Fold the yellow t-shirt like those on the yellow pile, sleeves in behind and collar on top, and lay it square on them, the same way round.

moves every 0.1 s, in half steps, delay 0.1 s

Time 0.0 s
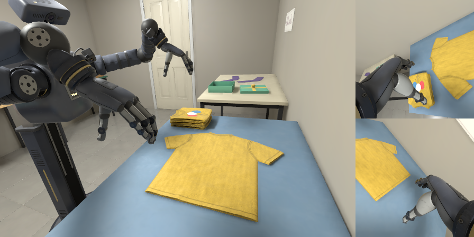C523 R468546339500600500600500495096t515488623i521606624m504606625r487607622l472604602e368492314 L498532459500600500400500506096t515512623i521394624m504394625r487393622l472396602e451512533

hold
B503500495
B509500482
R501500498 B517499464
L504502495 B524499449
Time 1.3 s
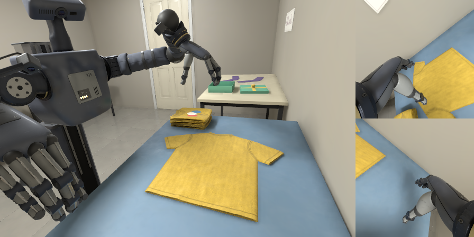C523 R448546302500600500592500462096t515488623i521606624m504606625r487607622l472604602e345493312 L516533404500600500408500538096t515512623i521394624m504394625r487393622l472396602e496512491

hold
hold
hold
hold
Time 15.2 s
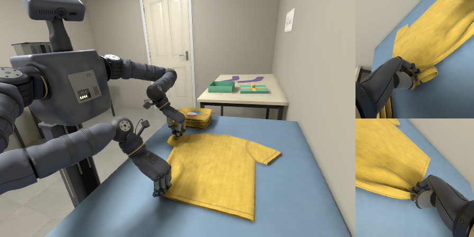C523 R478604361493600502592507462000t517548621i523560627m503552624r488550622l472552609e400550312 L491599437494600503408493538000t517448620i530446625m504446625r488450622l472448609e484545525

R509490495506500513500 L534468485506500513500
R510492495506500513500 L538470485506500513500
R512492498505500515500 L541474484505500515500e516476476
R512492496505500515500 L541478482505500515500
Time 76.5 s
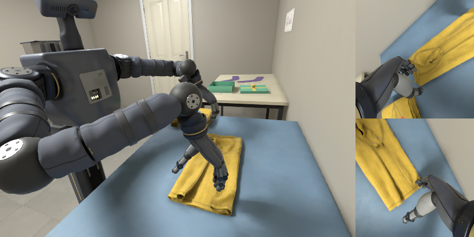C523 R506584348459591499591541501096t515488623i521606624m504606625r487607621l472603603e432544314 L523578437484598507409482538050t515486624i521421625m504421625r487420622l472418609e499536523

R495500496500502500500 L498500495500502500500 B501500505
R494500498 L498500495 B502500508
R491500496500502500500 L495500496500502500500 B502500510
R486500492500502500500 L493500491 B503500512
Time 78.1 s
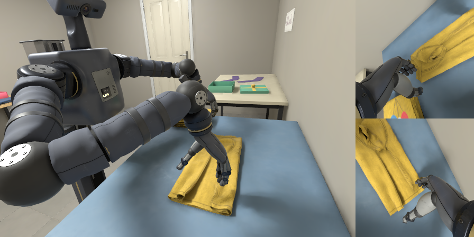C523 R509584352460591498591540505096t515488623i521606624m504606625r487607621l472603603e441543307 L523578441483598507408482534050t515486624i521421625m504421625r487420622l472418609e496538526

R461500468500508500500 L491500462498508499500e515496472 B505500522
R463498468500508500500 L489498463498508499500 B506500521
R466500467500508500500 L489498463500510500500 B506500520
R467502468499508502500 L492500465500508500500 B505500519
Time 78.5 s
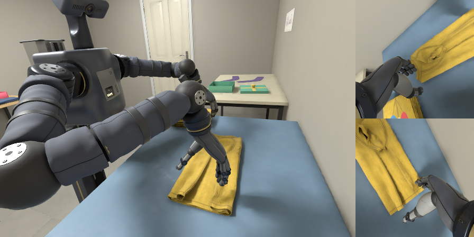C523 R509584352460592498591540505096t515488623i521606624m504606625r487607621l472603603e442541304 L523578441484598506408483535050t515486624i521421625m504421625r487420622l472418609e496538526

R469500470499508502500 L493500467500508500500 B504500518
R470498473500508500500 L493500469500508500500 B504500516
R471498476500508500500 L494500472500506500500 B503500514
R475500477500506500500 L496500473500506500500 B503500512
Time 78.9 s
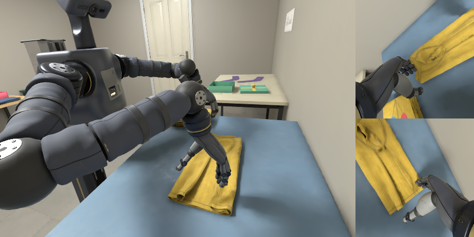C523 R509584351460591498591540504096t515488623i521606624m504606625r487607621l472603603e442538302 L523578440484598506408482535050t515486624i521421625m504421625r487420622l472418609e496539525

R478500479500506500500 L495500474501506498500 B503500510
R481500482 L497500480501504498500 B502500507
R487500484500504500500 L498498484500504500500 B501500505
R489500489 L498498488 B501500503
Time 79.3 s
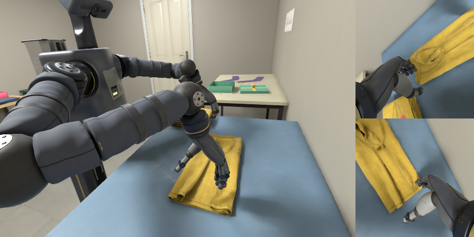C523 R507584349460591499591540503096t515488623i521606624m504606625r487607621l472603603e441536300 L524578438484598507408483536050t515486624i521421625m504421625r487420622l472418609e496539523

R490500492500502500500 L499500491498502499500
R494500493 L501500492
R496498494500502500500 L498500493500502500500
hold
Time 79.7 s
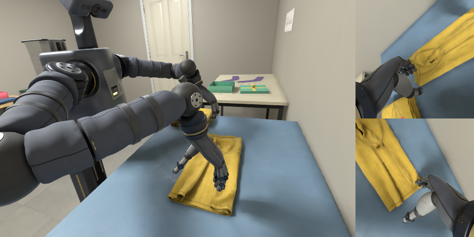C523 R506584348460592499591540502096t515488623i521606624m504606625r487607621l472603603e439534299 L524578437484599507409483537050t515486624i521421625m504421625r487420622l472418609e497539522

L500500500
hold
hold
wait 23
R503500499501496498500t500512502i500489502m500494500r500493500l500494503 L497500492500504500500t500498500i500501500m500501500r500502500l500502500
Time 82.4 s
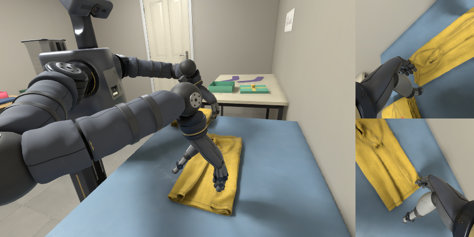C523 R506584348460592499592540501096t515488623i521606624m504606625r487607621l472603603e439534299 L523578436484599507409483538050t515486624i521421625m504421625r487420622l472418609e497539522

R507498498501492496500t500517502i500483502m500488500r500487500l500490505 L492500482498510499500t500492500i500504500m500502500
R509498499503488497500t500515501i500485501m500488500r500487500l500490505 L491500475498514499500t500497500i500502500m500501500l500502500
R510498497504486495500t500510500i500490500m500488500r500487500l500488503 L488500471498516499500t500501500m500501500
R512500498505484493500t500510500i500490500m500488500r500487500l500489502 L486500469498518499500t500503500
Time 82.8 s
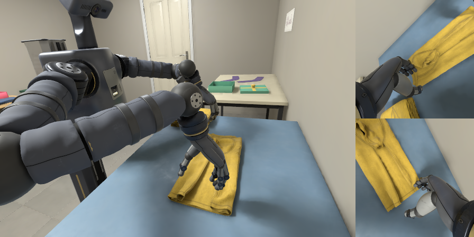C523 R507584347461592499592539507075t515503625i521590626m504596625r487595621l473594608e439534299 L522578433485599507412483544043t515481625i521423625m504422625r487422622l472420609e498540520

R514500497505482493500t500511500i500489500m500488500r500487500l500494500 L483500466496520499500
R516498498505480493500t500504500i500497500m500489500r500495500l500496500 L483500461496522499500
R516500498505478493500t500502500i500496500m500495500r500495500l500497500 L482500459496524499500
R519502497506476491500t500502500m500496500 L482502454496526499500
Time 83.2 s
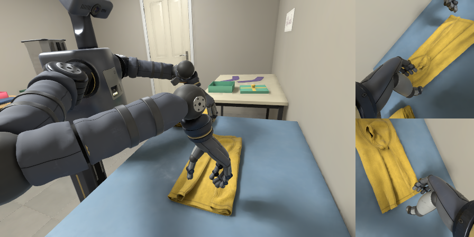C523 R511584347466594497592534521051t515514625i521579626m504581626r487581621l473583609e438534299 L519578425487599507419485557046t515484625i521423625m504422625r487422622l472420609e499541516

R519502497506474490500 L479502451496526499500
R519502497506474490500t500501500m500499500 L477502448496528499500
R519504495506474490500t500502500 L477502448496530499500
R519508495506472490500 L476502446494532498500
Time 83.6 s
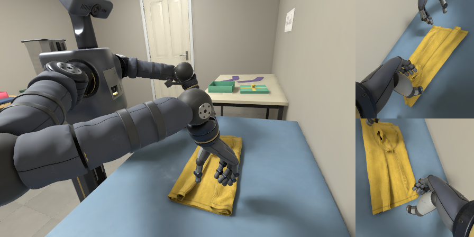C523 R515585346474596495588526539047t515515625i521577626m504578626r487578621l473580609e437534299 L514579414490599507433488573046t515484625i521423625m504422625r487422622l472420609e501542509

R519510497506472491500 L475504443494532498500e508498464
R518512498507472492500 L476504441494532500500e506500462
R516514498508472490500 L476504441494534498500
R515516495506472490500 L474506440494534498500
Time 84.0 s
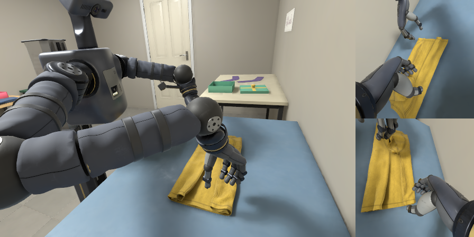C523 R520587345482598495579518559046t515516625i521577626m504578626r487578621l473580609e438536299 L509580402492600506452491588046t515484625i521423625m504422625r487422622l472420609e502542500

R512516496506472490500 L474506440496534499500
R510518497506472490500 L476506441496534499500
R509518499506474490500 L476508441494534498500
R506518500506476491500 L475510443494532498500
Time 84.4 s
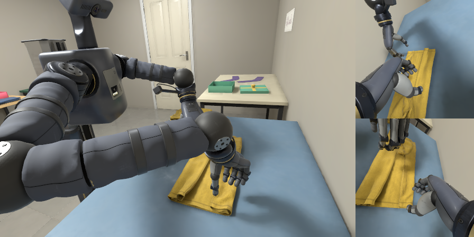C523 R523590344490600497565509575046t515516625i521577626m504578626r487578621l473580609e439538300 L503581388495600505477494597046t515484625i521423625m504422625r487422622l472420609e502544489

R504518500505478493500 L474512445494532500500
R503518499505478493500 L476512446494532500500e499486454
R500516500505480493500 L477514448494530498500e502468456
R500512500504484495500 L480516451494528498500e499474452
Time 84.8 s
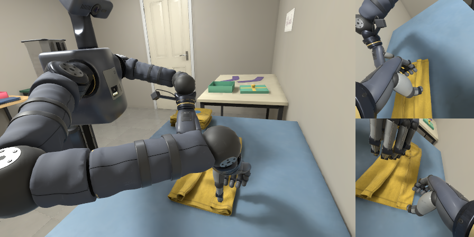C523 R524595344497600500551502586046t515516625i521577626m504578626r487578621l473580609e441541301 L498584376497600501502499600046t515484625i521423625m504422625r487422622l472420609e501544478

R500512500504486495500 L481518456496528499500e492496456
R500510500502488494500 L483520461496526499500e487510456
R500508500501490496500 L484524464496524499500
L486526469496522499500
